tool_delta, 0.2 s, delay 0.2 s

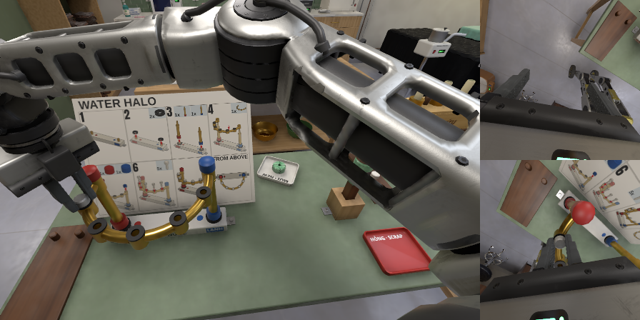R -269 290 235, -1 100 1, 52 0 85, 20. L -536 195 17, 0 100 0, 92 0 39, 110. Base. Head -23 41. Camera 1346, 0 66 75, 100 0 0

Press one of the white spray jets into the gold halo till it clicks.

R500500498500499500480 L502499501500500500500 B500500500 E501500
